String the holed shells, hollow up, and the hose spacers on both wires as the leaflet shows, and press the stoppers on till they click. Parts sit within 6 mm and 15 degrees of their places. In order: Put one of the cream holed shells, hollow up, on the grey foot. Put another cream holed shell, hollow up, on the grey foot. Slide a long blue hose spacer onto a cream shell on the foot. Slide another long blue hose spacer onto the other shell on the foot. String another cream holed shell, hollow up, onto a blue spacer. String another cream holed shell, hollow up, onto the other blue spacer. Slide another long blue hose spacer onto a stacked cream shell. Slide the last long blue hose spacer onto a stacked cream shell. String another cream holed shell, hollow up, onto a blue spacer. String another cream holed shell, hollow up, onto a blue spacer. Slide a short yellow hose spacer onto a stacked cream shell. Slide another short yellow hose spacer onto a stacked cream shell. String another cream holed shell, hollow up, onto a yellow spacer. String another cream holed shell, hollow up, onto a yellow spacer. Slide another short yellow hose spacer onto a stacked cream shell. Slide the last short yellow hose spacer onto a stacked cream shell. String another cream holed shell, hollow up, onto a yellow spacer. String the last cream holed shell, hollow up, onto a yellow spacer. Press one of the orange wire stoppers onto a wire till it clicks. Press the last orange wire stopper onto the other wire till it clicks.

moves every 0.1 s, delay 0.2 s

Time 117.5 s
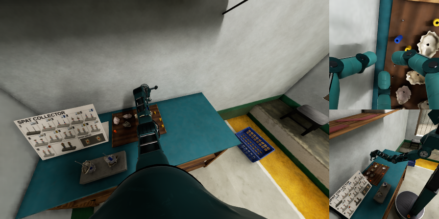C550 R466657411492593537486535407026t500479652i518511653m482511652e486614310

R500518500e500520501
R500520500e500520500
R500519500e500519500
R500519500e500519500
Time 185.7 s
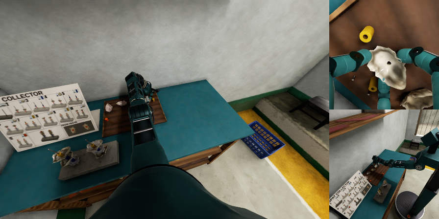C550 R471648398499600506429503430041t500472652i525515652m475514652e480593320

R500479500t500505499
R500476500
R500480499
hold
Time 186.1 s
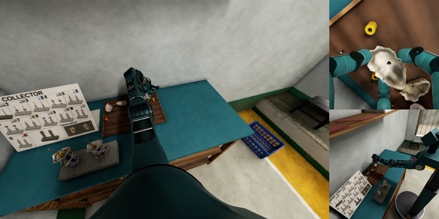C550 R471641398498600507429504430041t500472652i525515652m475514652e480592320

R500498500
hold
hold
R500499500
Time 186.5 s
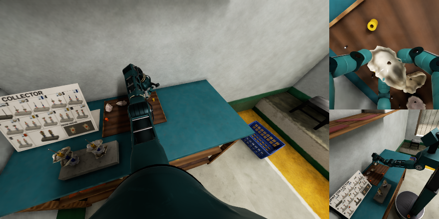C550 R471637398498600507429503430041t500472652i525515652m475514652e479591320

R500495500e500496499
R500489500e500490499
R500484500e500485499
R500480499e500483500
R500478499e500482500
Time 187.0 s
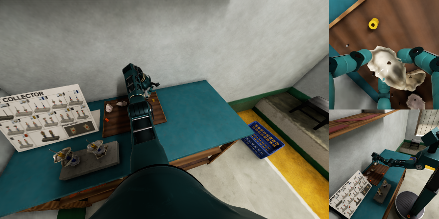C550 R471637398498600507429504430041t500472652i525515652m475514652e479590320

R500479500e500481500
R500482501e500482500
R500486500e500485499
R500484500e500484499
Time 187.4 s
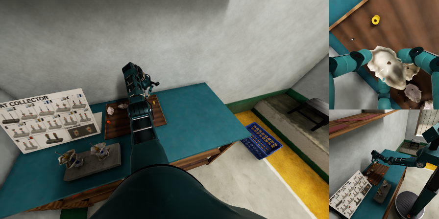C550 R471635398498600506429503430041t500472652i525515652m475514652e479590320

R500483500e500483499
R500483500e500483499
R500483500e500483499
R500483500e500483499
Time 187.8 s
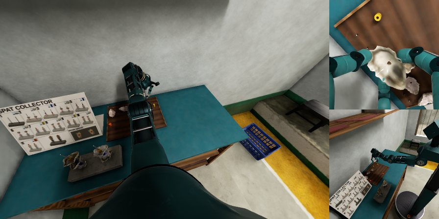C550 R471635398498600507429504430041t500472652i525515652m475514652e479590320

R500483500e500483499
R500483500e500483499
R500482500e500483500
R500483500e500484500
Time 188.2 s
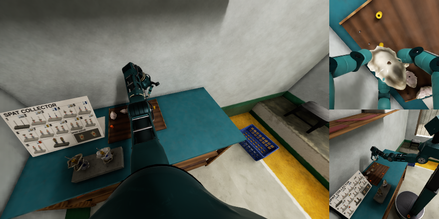C550 R471635398498600507429503430041t500472652i525515652m475514652e479590320

R500485500e500485499
R500484500e500484499
R500484500e500484499
R500484500e500484499
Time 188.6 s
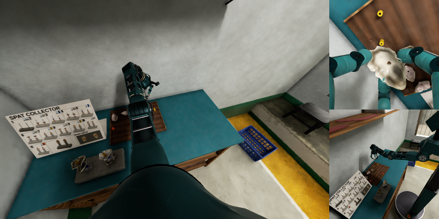C550 R471635398498600506429503430041t500472652i525515652m475514652e479589321

R500484500e500484499
R500484500e500484499
R500484500e501484499
R500483500e500484499
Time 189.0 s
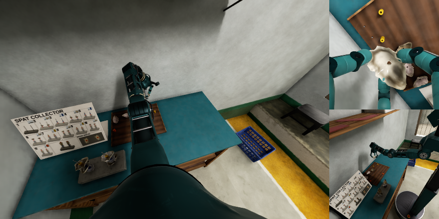C550 R471635398498600507429504430041t500472652i525515652m475514652e479590320

R500485500t500505498i493495498m507497498e500485499
R500486500e501485499
R500488500e501485498
R500493500e501489498
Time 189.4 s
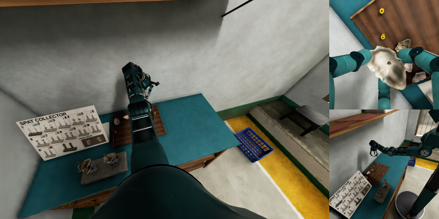C550 R471635398498600507429503430041t500472652i525515652m475514652e479589321

Rm507498498
Rm507498498
R500499500m507498498
Rm507498498
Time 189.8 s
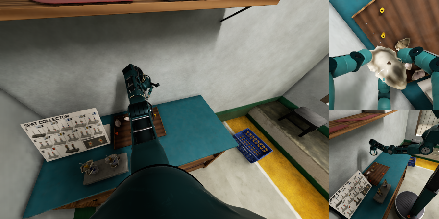C550 R471637398498600507429503430041t500472652i525515652m475514652e479591320

Rm507498498
R497498493500498500500m507498498
R492495482501495500500m507498498
R486495470501492499500m507498498
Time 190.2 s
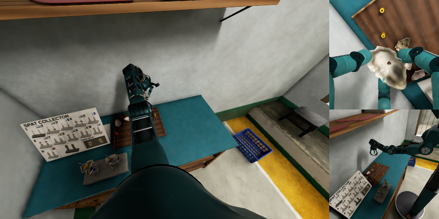C550 R471637398498600506429503430041t500472652i525515652m475514652e479591320

R482495459500489499500m507498498
R479497453500488499500m507498498
R478499451500487499500i492495497m507498498
R477501451499486499500m507498498
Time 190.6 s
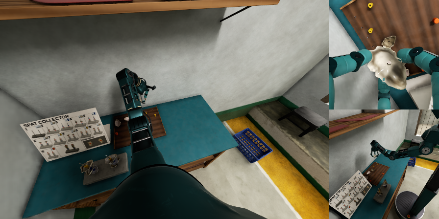C550 R465635384498600508439505421041t500472652i525515652m475514652e477606312

R477502450499485499500m507498498
R477503450499484499500m507498498
R477504450500484499500m507498498
R477505451500483499500m507498498
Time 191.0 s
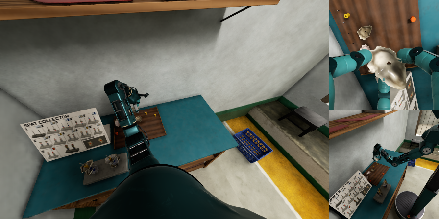C550 R455635363498600508457507410041t500472652i525515652m475514652e474620300

R477505450499483499500m507498498
R477506451499483499500m507498498
R477507452500482499500m507498498
R478507452500481499500m507498498
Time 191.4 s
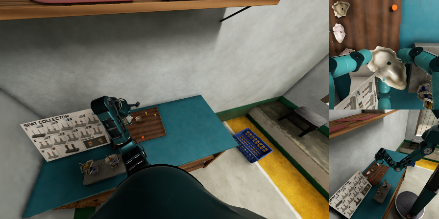C550 R447637344498600508477508403041t500472652i525515652m475514652e471630287

R478507453500481499500m507498498
R479508455500482499500m507498498
R480509456500482499500m507498498
R482509459500482500500m507498498
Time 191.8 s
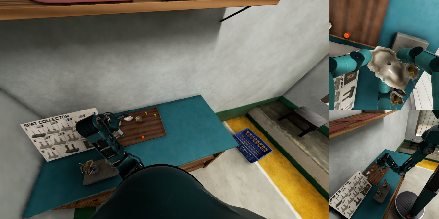C550 R436640321497600509508509401041t500472652i525515652m475514652e470636274

R483509464500484500500m507498498
R486508470500486500500m507498498
R488508475499488500500m507498498
R492505483499492500500m507499498
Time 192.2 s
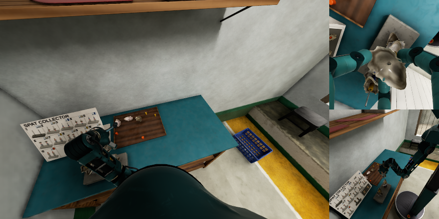C550 R428644304496599509533510406041t500472652i525515652m475514652e471641263

R497502493m507499498
Rm507499498
Rm507499498
R500500500m507499498
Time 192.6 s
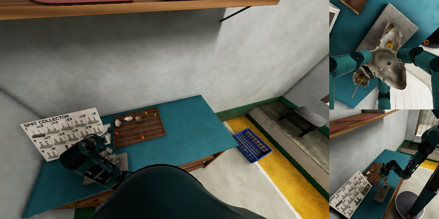C550 R426646298495600508542509410041t500472652i525515652m475514652e473642259

R499501500m507499498
R499504500m507499498
R499507501m507499498
R500507500m507499498
R500506500m507499498
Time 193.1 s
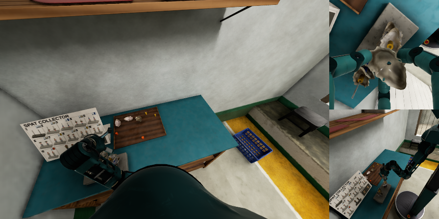C550 R425647298495600508541509409041t500472652i525515652m475514652e473642259

R500505500m507499498
R500504500m507499498
Rm507499498
Rm507499498
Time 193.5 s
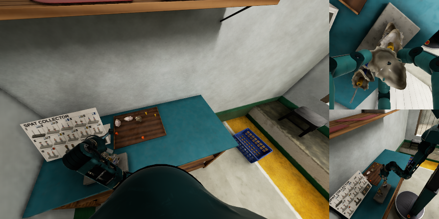C550 R425650298495600508541509409041t500472652i525515652m475514652e475643258

Rm507499498
Rm507499498
R501505500m507499498
R501515500m507499498
R500523500m507499498
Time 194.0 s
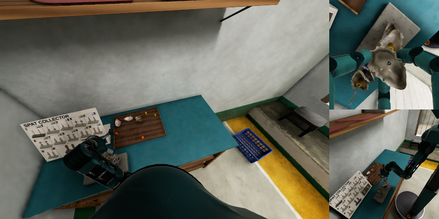C550 R425650298495600508541509409041t500472652i525515652m475514652e475643258

R500525500m507499498
R500520500t500502499i496497499m504499499
R500511500t500499500i499500500m501500500
R500505500i501500500m499500500
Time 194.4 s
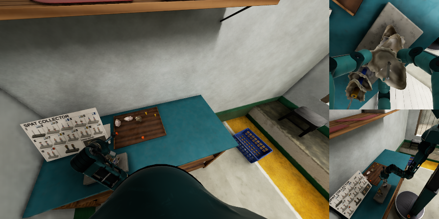C550 R425660298495600508541509409041t500472652i525515652m475514652e480645255

Rt500499500i501501500m499501500
Rt500498500i502501500m498501500
Rt500497500i502501500m498501500
Rt500492500i506504500m493504500
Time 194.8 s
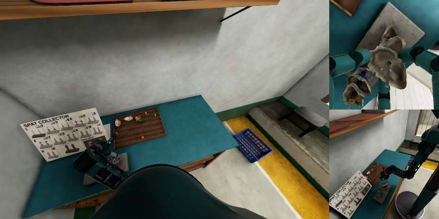C550 R425662298495600508541509409044t500470652i527516652m473515652e482646254

Rt500492500
Ri505503500
hold
R500497500t500499501
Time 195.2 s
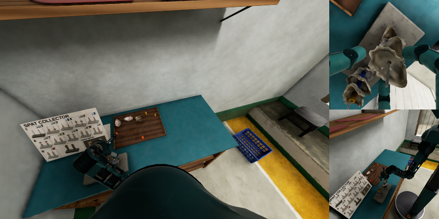C550 R425662298495600508541509409059t500462652i532519653m467519652e482646254

R500484500
R500470501
R501461505500503500500
R502460511500507500500
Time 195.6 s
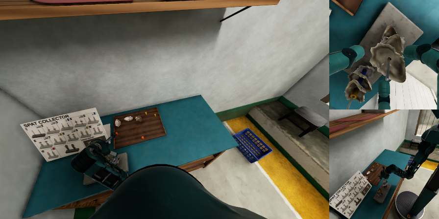C550 R425657298495600508541509409062t500460653i534520653m466519652e481646255

R505469522500512501500
R508479532500517502500
R509484537499519502500
R509486539500519502500
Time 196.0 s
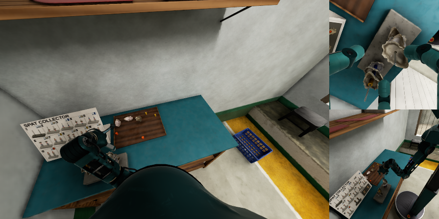C550 R427643305494599509529510405062t500460653i534520653m466520652e471640262

R509488540500519501500
R509489540500518501500t500502499i499499499m501500500
R509489541500518501500t500501500i499500500
R509489542500519501500t500501500
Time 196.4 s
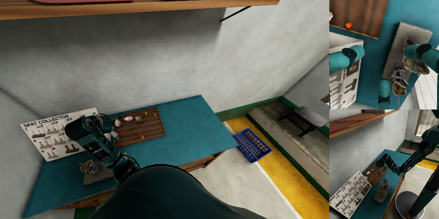C550 R431637322494599509500509400062t500460653i534520653m466520652e466635272

R510489544499519501500
R511490545499519501500
R510491546499519501500
R510491546500519501500
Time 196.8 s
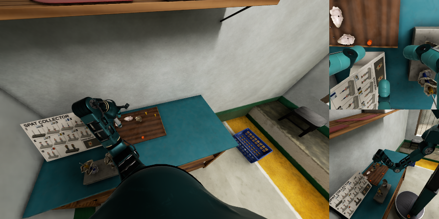C550 R435632341496600509473507404060t500462653i534519652m467519652e463626285

R511491548500519502500
R511492549501518502500
R512493550501518502500
R511493549500518502500
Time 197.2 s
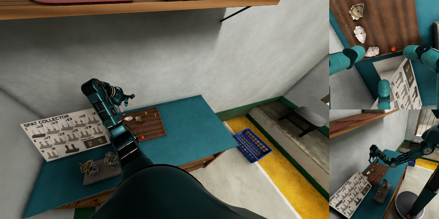C550 R439629361496600508446505416060t500462653i534519652m467519652e463615298

R510494545500516501500
R508496539501513501500
R506498532501511501500
R504499523501508501500
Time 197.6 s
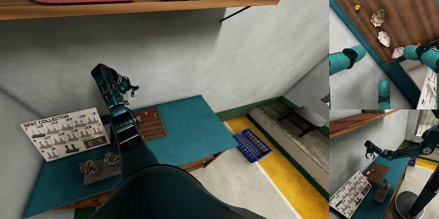C550 R444626381497600508427503432060t500462653i534519652m467519652e464597310

R502499512501504501500
hold
hold
hold
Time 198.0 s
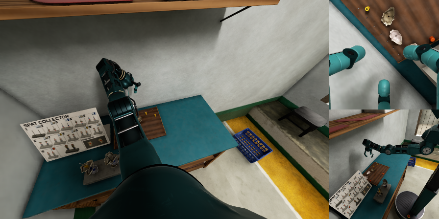C550 R445626389496600509421503439060t500462653i534519652m467519652e464582316

hold
R500500500
R500501500
R500505500e500505499
R500510500e500511500
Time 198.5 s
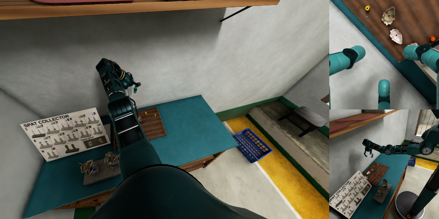C550 R445626390496599510421503439060t500462653i534519652m467519652e464582316

R500515500e500516500
R500519500e500520500
R500523500e500523500
R500527500e500526499
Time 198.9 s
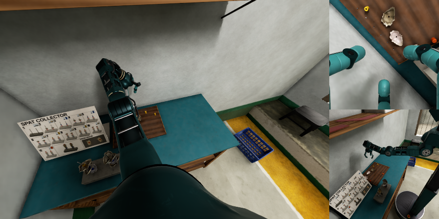C550 R445626390496599510421503439060t500462653i534519652m467519652e464581316

R500528500e500526499
R500527500e500525499
R500524500e500524500
R500522500e500523500
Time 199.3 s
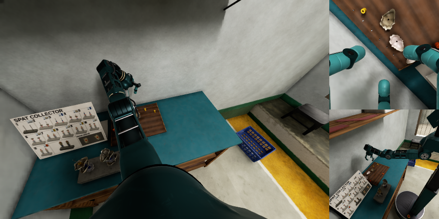C550 R445628389496599510421503439060t500462653i534519652m467519652e464581316

R501522500e500523500
R501522500e500523500
R500522500e500523500
R500522500e500522500
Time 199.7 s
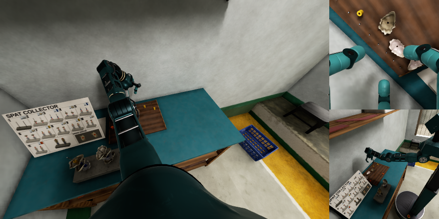C550 R445628390496599510421503439060t500462653i534519652m467519652e465582316

R500522500e500522500
R500522500e500522500
R500522500e500522500
R500522500e500522500
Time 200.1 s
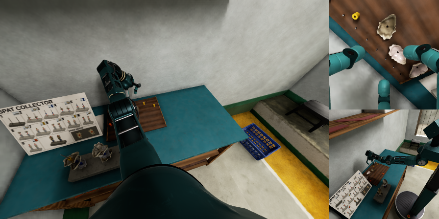C550 R445628390496599510421503439060t500462653i534519652m467519652e465582316

R500521500e500522500
R500522500e500523500
R500523500e500523500
R500523500e500523500
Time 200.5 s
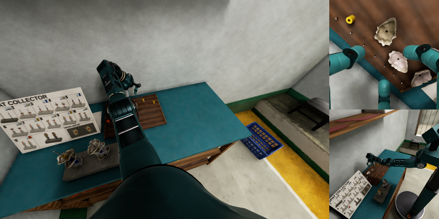C550 R445628390496599510421503439060t500462653i534519652m467519652e465582316

R500522500e500523500
R500519500e500522500
R500515500e500519500
R500510500e500512500
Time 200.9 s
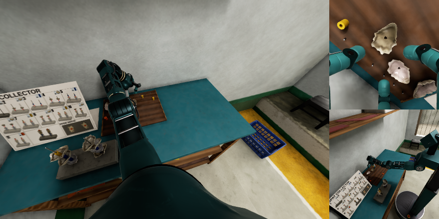C550 R445628389496599510421503439060t500462653i534519652m467519652e465582316

R500505500
hold
hold
hold
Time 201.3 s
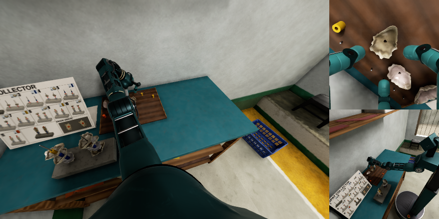C550 R445626390496599510421503439060t500462653i534519652m467519652e464582316

hold
R500503500
R500515501
R500527502t500502500i498499500m502499500
R500528502t500504499i496498499m503498499
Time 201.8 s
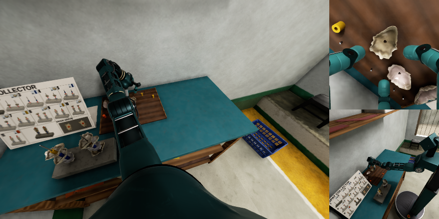C550 R445627390496599510421503439060t500462653i534519652m467519652e464582316

R500521501t500501500i498499500m501499500
R500513500
R500508500
R500505500
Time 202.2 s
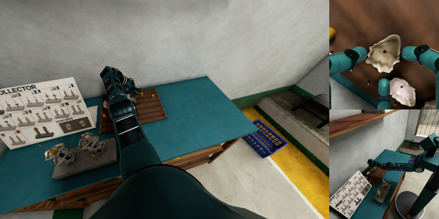C550 R445636390496600509421503439055t500464652i531518652m469518652e465584316

hold
hold
Rt500503500i498499500m502499500
Rt500505500i496498500m504498500
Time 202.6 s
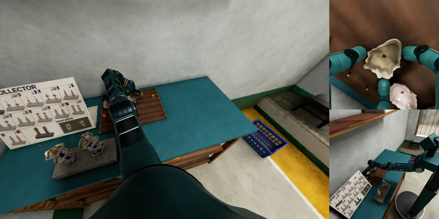C550 R445640390496599509421503439056t500464653i531518652m468518652e465584316

Rt500505500i496498500
Rt500505500i496498500m503498500
Rt500505500i496498500m503498500
Rt500505500i496498500m503498500
